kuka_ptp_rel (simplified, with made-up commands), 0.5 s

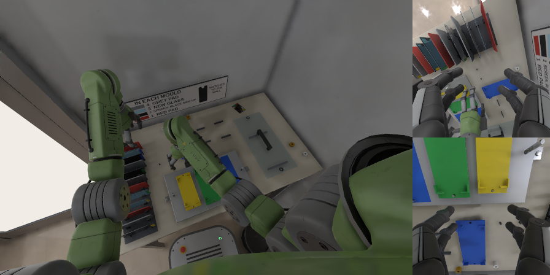R joints -26 -5 43 65 135 127 65, 461 -13 67, 0 0 -100, -11 99 0, 96, tips 18 -56 147, 18 56 147, -18 56 147, -18 -56 147. L joints -4 0 73 40 118 150 -75, 545 163 222, -1 0 -100, 95 -30 -1, 75, tips 18 49 147, 18 -41 147, -18 -41 147, -18 41 147. Torso joints 812. Base. Head -15 58. Camera 101 -17 818, 51 -14 -85, -26 -97 0

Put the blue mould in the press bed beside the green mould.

R: PTP_REL {A1 6.43, A2 28.38, A3 -15.50, A4 -24.08, A5 9.15, A6 -16.63, A7 2.45}
R: GRIP(96.9)
L: PTP_REL {A1 5.66, A2 5.68, A3 -12.09, A4 5.82, A5 1.15, A6 -1.43, A7 46.40}
L: GRIP(32.8)
L: SET_thumb({thumb_x 0.0, thumb_y -17.9, thumb_z 0.0})
L: SET_index({index_x 0.0, index_y 19.4, index_z 0.1})
L: SET_middle({middle_x 0.0, middle_y 19.4, middle_z 0.1})
L: SET_ring({ring_x 0.0, ring_y -19.4, ring_z 0.1})
SET_torso({t1 0.9})
